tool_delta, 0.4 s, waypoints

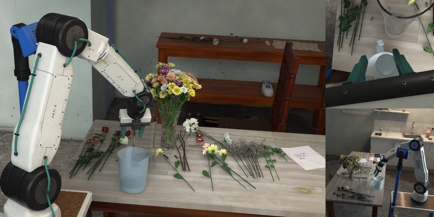R -91 796 1738, -13 90 42, 97 3 24, 56. Camera 1000, 1 37 93, 100 -3 0

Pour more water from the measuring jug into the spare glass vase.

R498497512500500500500
